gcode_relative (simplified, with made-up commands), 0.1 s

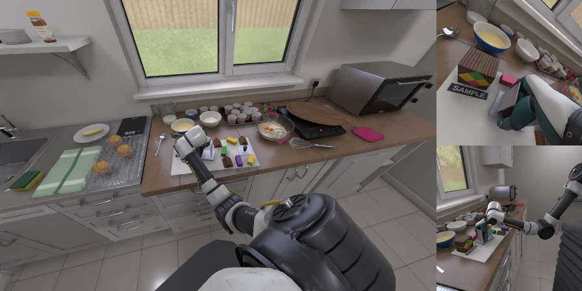R 546 -336 961, 6 5 -100, 68 -73 0, 45, tips 15 5 124, 15 88 125, 6 43 72, -10 41 63, -22 40 57. Base. Head -40 43. Camera 58 -57 1527, 55 -47 -69, -64 -77 0

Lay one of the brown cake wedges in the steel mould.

G91 G1 X-0.7 Y0.4 Z0.9 A-0.3 B0.4 C0.0 S44.8
M100 (thumb) 0.1 1.5 0.0
